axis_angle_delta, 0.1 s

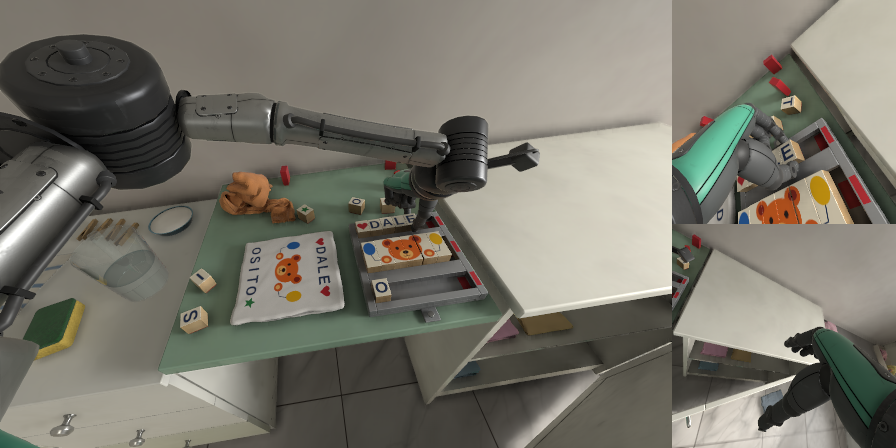R 353 -408 312, 0 0 -100, 100 0 0, 96, tips 15 -12 123, 21 106 124, 4 106 125, -13 107 122, -28 104 102. L 584 -10 37, 1 2 -100, -92 -38 -2, 14, tips 16 -26 124, 16 -65 125, 7 -45 63, -10 -42 56, -22 -42 51. Base. Head 15 28. Camera 213 23 374, 68 22 -70, 24 -97 -7

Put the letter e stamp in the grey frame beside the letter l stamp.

right position: 0.0 0.0 0.0
left position: 0.0 0.0 0.0; gripper: 0.0; thumb: 0.1 -1.1 -0.2; index: 0.1 1.0 -0.2; middle: 0.0 0.0 0.0; ring: 0.0 -0.1 0.0; little: 0.0 0.0 0.0
base: 0.0 0.0 0.0
